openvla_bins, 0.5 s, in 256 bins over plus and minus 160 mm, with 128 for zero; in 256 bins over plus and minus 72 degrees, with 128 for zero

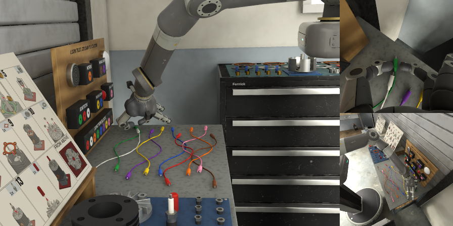R -129 45 1456, -20 58 79, 88 -26 41, 15, tips 0 -20 158, 30 124 158, 0 18 160, -30 124 158. Base. Camera 411, -3 -97 -24

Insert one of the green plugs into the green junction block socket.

128 130 129 128 128 128 25 128 128 128 128 128 128 128 128 128 128 128 128 128 128 128
